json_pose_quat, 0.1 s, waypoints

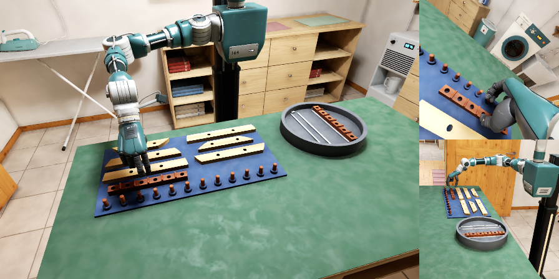R 566 -460 90, 0 1 -100, 100 1 0, 34, tips 15 22 124, 23 71 125, 6 71 125, -10 40 66, -22 39 60. Base. Camera 1127 -379 586, -78 17 -61, 24 97 -4
{"arm": {"position": [0.566, -0.460, 0.090], "rotation": [0.002, -0.703, -0.711, -0.005], "gripper": 0.034, "thumb": [0.015, 0.022, 0.124], "index": [0.023, 0.071, 0.125], "middle": [0.006, 0.071, 0.125], "ring": [-0.010, 0.040, 0.066], "little": [-0.022, 0.039, 0.060]}, "base": [0.000, 0.000, 0.000]}

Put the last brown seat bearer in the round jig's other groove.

{"arm": {"position": [0.567, -0.465, 0.056], "rotation": [0.000, -0.707, -0.707, -0.002], "gripper": 0.033, "index": [0.023, 0.070, 0.125], "ring": [-0.010, 0.040, 0.065], "little": [-0.021, 0.039, 0.059]}}
